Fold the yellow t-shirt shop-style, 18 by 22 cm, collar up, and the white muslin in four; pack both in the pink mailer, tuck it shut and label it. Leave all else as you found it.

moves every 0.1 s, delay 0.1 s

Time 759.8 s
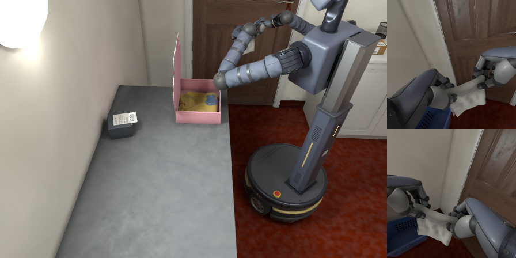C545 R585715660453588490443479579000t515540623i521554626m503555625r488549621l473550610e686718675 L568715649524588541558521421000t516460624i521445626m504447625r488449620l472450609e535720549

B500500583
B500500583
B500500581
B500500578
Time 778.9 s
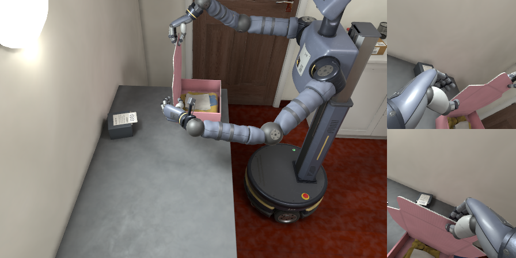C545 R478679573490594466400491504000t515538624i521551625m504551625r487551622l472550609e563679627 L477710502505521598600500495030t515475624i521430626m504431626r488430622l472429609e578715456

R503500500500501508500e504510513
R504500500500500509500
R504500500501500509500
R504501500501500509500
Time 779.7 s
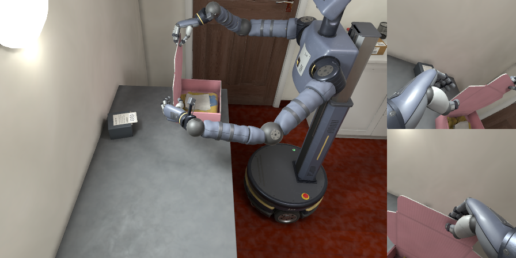C545 R481679573465588467407464504000t516538624i521553625m504551625r488550622l472550609e567689637 L477709502505521598600500495030t515475624i521430626m504431626r488430622l472429609e578715456

R506502500501500510500
R506503500500500510500
R506503500500500510500
R506504500501500510500
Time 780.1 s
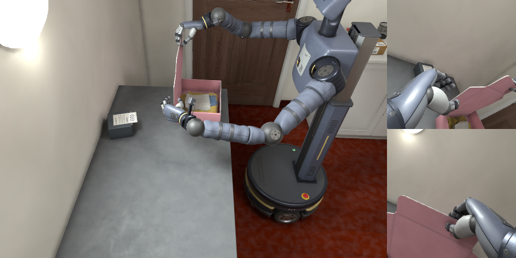C545 R483679573452581468413450504000t516538624i521553625m504551625r488550622l472550609e569695641 L477709502505521598600500495030t515475624i521430626m504431626r488430622l472429609e578715456

R506505500501501509500
R505506500500501509500
R504506500500500509500
R504507500500500509500e507511506
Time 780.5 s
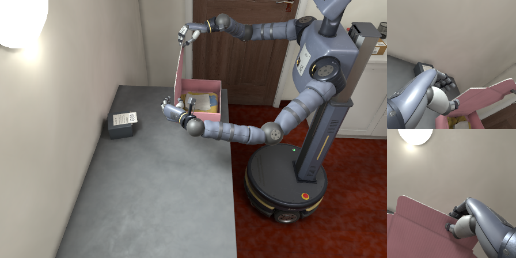C545 R486679573440573468422438503000t516538624i521554626m504551625r488550622l472551609e572701644 L478709502505521598600500495030t515475624i521430626m504431626r488430622l472429609e578715456

R503508500501501508500
R503509500501501508500t499509497i499491497m501497499r500501500l500499500
R502509500500501507500
Ri500492497
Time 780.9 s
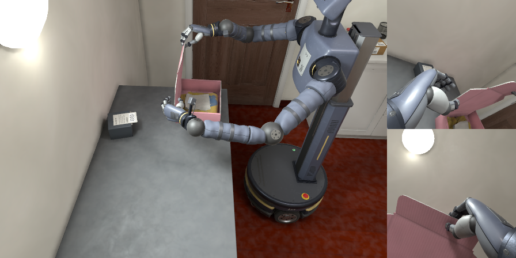C545 R488680572431565469431428502000t516539624i521555626m504551625r488550622l472551610e575706647 L478709502505521598600500495030t515475624i521430626m504431626r488430622l472429609e578715456

R497508501t498508497r500499499l501497499
hold
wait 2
R496509500500501500500
R496511500
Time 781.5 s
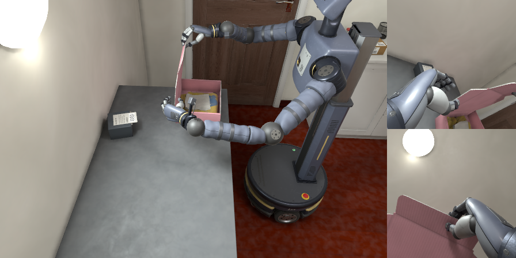C545 R489680572430564469432427502000t516539623i522555626m505551625r488550621l472551610e576707647 L478709502505521598600500495030t515475624i521430626m504431626r488430622l472429609e578715456

R496512500500502500500
R496514500501502501500
R496516500501502501500
R495517501501502501500
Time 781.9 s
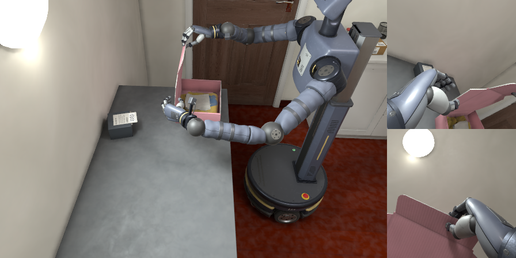C545 R489681572428563470434425502000t516539623i522555626m505551625r487550621l472551610e577709647 L478709502505521598600500495030t515475624i521430626m504431626r488430622l472429609e578715456

R495517501501502502500t497506498i499490497m500496498l502497499
R495518500501503502500t499507498i499491497m500497498r500499500l501498499
R496519500501503503500
R497519500501503505500
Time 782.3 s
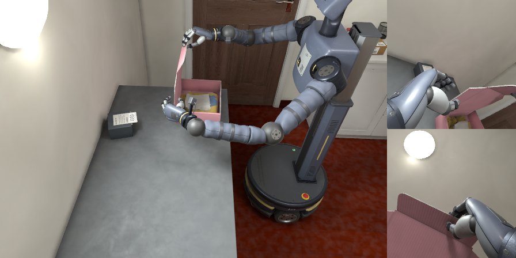C545 R489682572424559472438421502000t517541622i522555626m505553626r487552622l472552610e578711647 L478709502505521598600500495030t515475624i521430626m504431626r488430622l472429609e578715456

R498518500501503505500
R498517500501503505500
R498516500501503506500
R498514500501503506500i499493497r501496498l501497499
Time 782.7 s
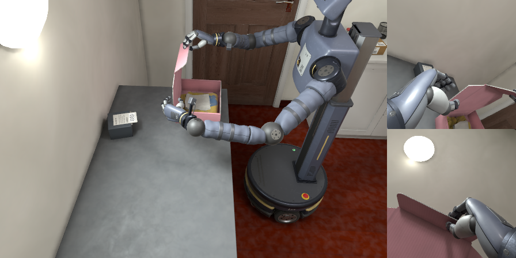C545 R490685572418552476447416502000t517541623i522554626m504554626r487553622l472553610e581717646 L478709502505521598600500495030t515475624i521430626m504431626r488430622l472429609e578715456

R498513500501503506500
R498512500501503505500t500508497i499494498m500496498l501498499
R498509501500502503500
R497507501e501502500
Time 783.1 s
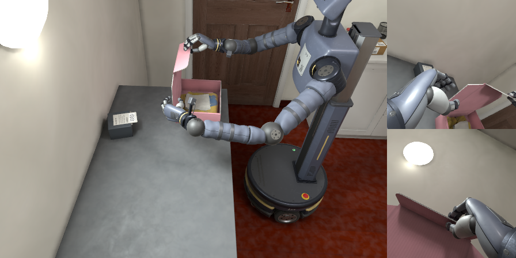C545 R491687572412543479456410502000t516540623i522554625m504554626r487554622l472553610e584723644 L478709502505521598600500495030t515475624i521430626m504431626r488430622l472429609e578715456

hold
hold
hold
R497508501500501502500
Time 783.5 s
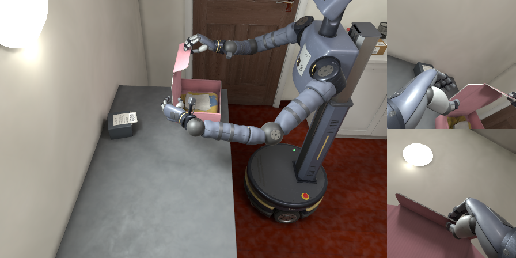C545 R491688572411541479458409502000t516540623i522554626m504554626r487554623l472553610e584723644 L478709502505521598600500495030t515475624i521430626m504431626r488430622l472429609e578715456

R499510501500501505500
R499511501500502507500
R499512501501502508500
R499513501501502508500
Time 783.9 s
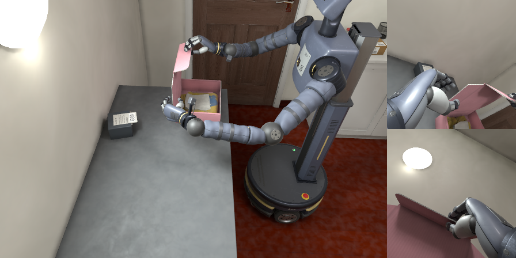C545 R492689572408534480465406501000t516540623i522554626m504554626r487554623l472553610e586727643 L478709502505521598600500495030t515475624i521430626m504431626r488430622l472429609e578715456

R498512501500502508500
R497512501500502509500
R497513501500502510500
R497514501500502510500e509512490
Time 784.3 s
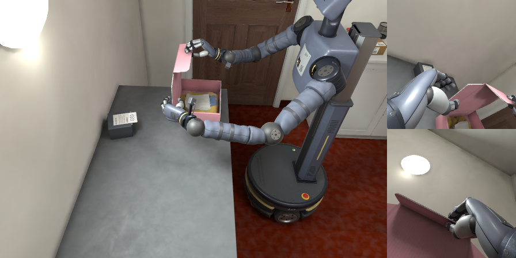C545 R492691572404521481479402500000t516540623i522554626m504554626r487554623l472553610e591734640 L478709502505521598600500495030t515475624i521430626m504431626r488430622l472429609e578715456

R497514502500502509500
R497513502500501509500
R497513502500501510500t501510497i499495499l501499500
R497513502500501509500
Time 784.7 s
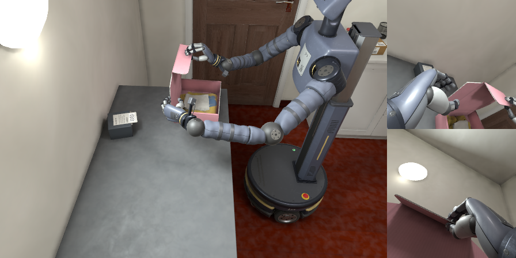C545 R492694572402505483494400500000t516539623i521553626m504554626r487554623l472552610e594738637 L478709502505521598600500495030t515475624i521430626m504431626r488430622l472429609e578715456

R496513502499501509500
R495512502499501508500
R495511502500500507500
R495511502500500507500
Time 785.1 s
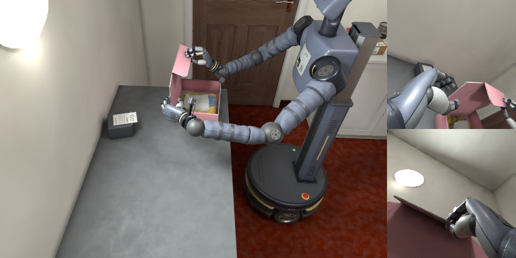C545 R492697572402491484509400499000t516539624i521553626m504555626r487555623l472553610e592737637 L478709502505521598600500495030t515475624i521430626m504431626r488430622l472429609e578715456

R495511502500501506500
R495510502499501505500
R495510502499500504500t502511496i500496498l499499499
R495509502500500502500
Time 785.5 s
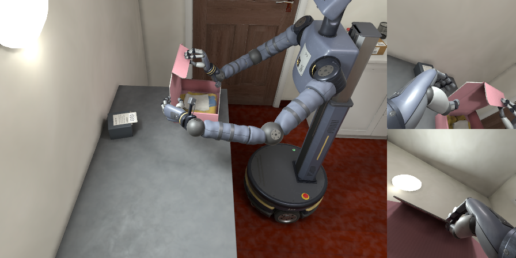C545 R491699572403480484521402499001t516539624i521553626m504555626r487556623l472553610e590735636 L478709502505521598600500495030t515475624i521430626m504431626r488430622l472429609e578715456

hold
R497506501
hold
hold
R498505501498501496500t501506498i500498499m500497499r501496499l501500500
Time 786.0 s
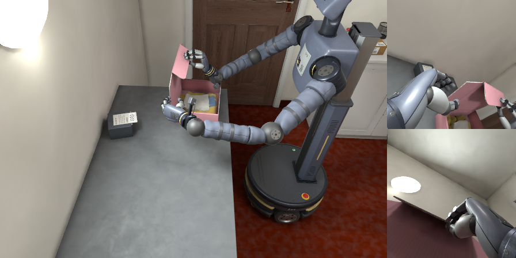C545 R490700572404477483524403498001t516539624i521554626m504556626r487556623l471553609e589734635 L478709502505521598600500495030t515475624i521430626m504431626r488430622l472429609e578715456

R499504501498501494500t500499500i500500501m500499500r500499500l500501500
R500503501498501492500t500498500i500501500m500501500r500501500l500501500
R500501501499501491500t500499500i500500499
R500500501499502492500t500499500i500503500m500500499r500500499l500501500
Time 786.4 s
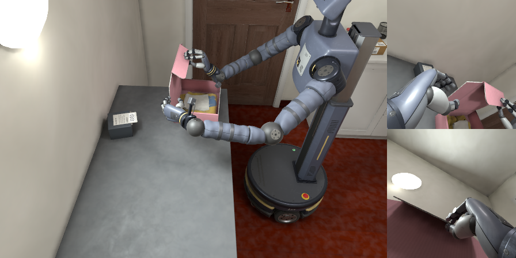C545 R491700572402484485516401499005t516537624i522555627m504558627r486559624l471555610e590736635 L477709502505521598600500495030t515475624i521430626m504431626r488430622l472429609e578715456

R500499501499502492500t500502500i500500499m500498499r500498499l500499500
R500499501499501492500t500493500i500511499m500507499r500509498l500508500
R501499501499501491500t500497500i500509498m500503499r501505499
R501498501499501491500t500488500i500517495m500511498r501509498l500511500
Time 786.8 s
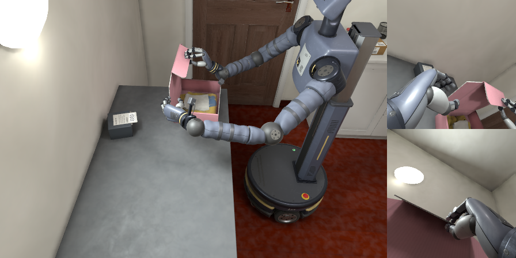C545 R491699572401495486505400500012t516534624i522561627m504562626r486563623l471558610e593738635 L477709502505521598600500495030t515475624i521430626m504431626r488430622l472429609e578715456

R501497500499501491500t500497500i499510496m500503498r501501499l501506499
R501496501500501491500t500490500i499510499m500509497r501507499l501511499
R502496501500500491500i500502502m500507498r501506499e506507494
R502495501499500492500t499491500i500503502m500511498r501510499l500511500
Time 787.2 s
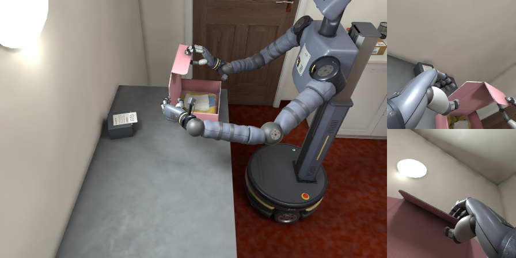C545 R492698572401509488491400500032t516526624i521574623m504572624r488571622l472570609e596741633 L477709502505521598600500495030t515475624i521430626m504431626r488430622l472429609e578715456

R502495500499500493500i500501501m500508499r500507499l500506500
R502497499m500501501
R501499500500500498500t500498500m500496502r499499500
R500500500m500495502r500497501
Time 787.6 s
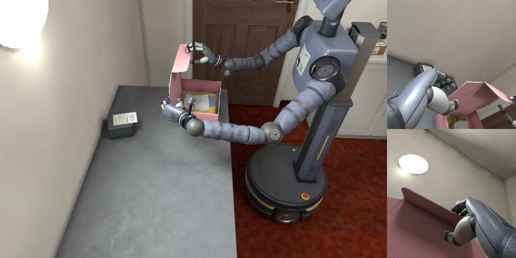C545 R493697572402517487483401501044t515519624i521577625m504580624r488580621l473578609e597742632 L477709502505521598600500495030t515475624i521430626m504431626r488430622l472429609e578715456

Ri500497500r500496501
hold
Rm500498500
Rm500498500
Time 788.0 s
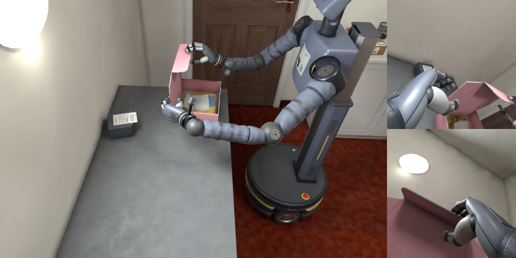C545 R493696572402517487483402501043t515518624i521576625m504577625r488576622l473578609e597742632 L477709502505521598600500495030t515475624i521430626m504431626r488430622l472429609e578715456

hold
R499499500t500499500m500499500r500501500l500501500
R500493501499499497500 L499499501499500500500
R502486502499498493500i500499500 L499497501498500500500
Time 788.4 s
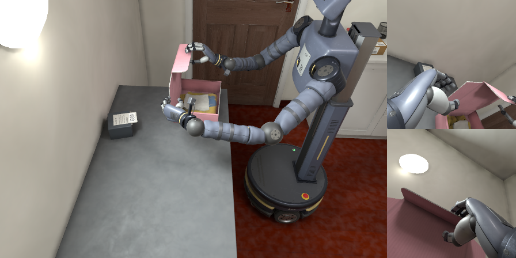C545 R493696572402518487482402501043t515518624i521575625m504576625r488576622l473578609e596742632 L477709502505521598600500495030t515475624i521430626m504431626r488430622l472429609e578715456

R509485504499498492500 L499496501498500500500
R516489506499498492500i500501500m500501500 L499496501498500500500
R520493507499498491500 L499496501
R520496509498497491500 L499496501498501500500
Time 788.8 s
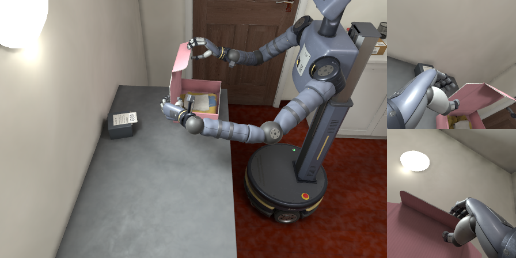C545 R498691574406529484470405502043t515517624i521576625m504576625r488577622l473579609e594738638 L477708503505524597600500495030t515475624i521430626m504431626r488430622l472429609e577713456

R519498513497496490500 L498497501498501500500
R516499518497494489500t500501500r500497500l500497500 L498496502498500500500
R514500521496493489500t500505500i500498500m500498500r500494500l500494500 L499496502498500501500
R513501523495493489500t501507500i500496500r500499500l500499500 L499495502497501501500
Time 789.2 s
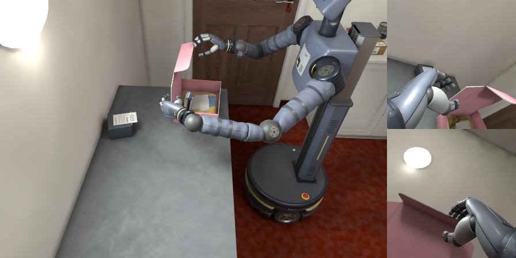C545 R506691580413543476455411503043t515518624i521576625m504577625r488576622l473577609e596734649 L476707503506526596600500494030t515475624i521430626m504431626r488430622l472429609e576711456

R511502524494492488500t501507499m500497499r500499500 L498496501497501500500
R509501525493492488500t500506499i500496499m500497499r500499500l500501500e515474538 L498496501
R507501525493493488500t500496500i500501500m500498500r500499500 L498495502498500500500
R506501524493493488500t499496501i500501501m500501501 L498495502497500500500
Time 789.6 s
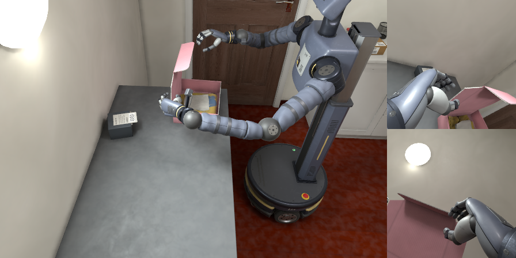C545 R511692590425554462440420504032t515526623i521571625m504573625r488574622l473577609e602724664 L475705503506530595600500493030t515475624i521430626m504431626r488430622l472429609e574709457

R504501524493493488500m500500501 L498495501497501500500
R501502525492494488500r500499500l500499500 L498496501
R498502525492494488500i500499500m500498500 L498496502498500500500
R495502526491494488500t500501500i500498500m500499500l500498500 L498496502497500501500
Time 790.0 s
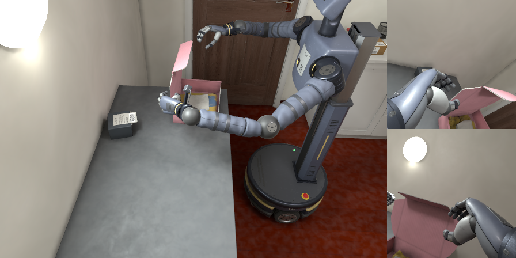C545 R512693600440562449426433506037t515521624i521573626m504573626r488573622l473576609e609713677 L474703504507533594600500492030t515475624i521430626m504431626r488430622l472429609e573707457

R494501527491495488500m500499500r500499500 L498495501497501501500
R493502527491496488500r500499500 L498495501498501500500
R491502526491496488500t500501500m500499500 L498496501498500500500
R489502524490497488500i500499500r500499500l500499500 L498496501498500500500
